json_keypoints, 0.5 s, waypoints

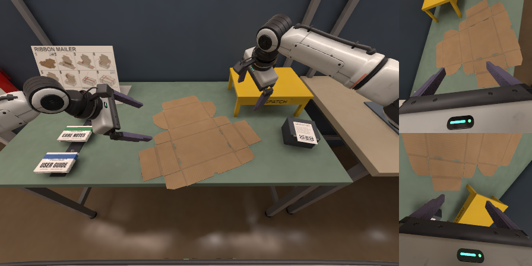R 661 -196 217, 39 -8 -92, 87 34 34, 128. L 533 202 190, 47 -43 -77, -88 -34 -34, 128. Base. Head 0 50. Camera 147 0 581, 64 0 -76, 0 -100 0
{"right": {"points": [614.3, -187.0, 327.3, 596.2, -221.5, 191.8, 725.6, -170.6, 242.4]}, "left": {"points": [476.9, 253.7, 282.4, 468.1, 176.5, 164.7, 597.8, 227.2, 215.0]}, "base": [0.0, 0.0, 0.000], "head": [-0.001, 0.870]}

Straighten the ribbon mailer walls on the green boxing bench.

{"right": {"points": [622.1, -184.2, 283.6, 621.6, -211.6, 154.8, 716.0, -174.4, 191.9]}, "left": {"points": [488.1, 257.4, 249.1, 496.9, 187.1, 138.3, 591.5, 224.1, 174.9]}, "base": [-0.1, 0.0, -0.001], "head": [-0.003, 0.869]}
